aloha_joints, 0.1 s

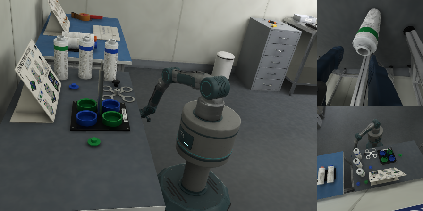R joints 87 99 60 -48 -20 26, 137 -700 294, 29 -53 -79, 88 48 0, 66. Torso joints 3. Base. Camera 1097 1118 1584, -48 -74 -48, -87 47 15
[1.510, 1.724, 1.049, -0.839, -0.353, 0.450, 0.74, 0.003, 0.000, 0.000, 0.000]

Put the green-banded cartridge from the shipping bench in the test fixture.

[1.505, 1.742, 1.017, -0.862, -0.342, 0.479, 0.74, 0.003, 0.000, 0.000, 0.000]
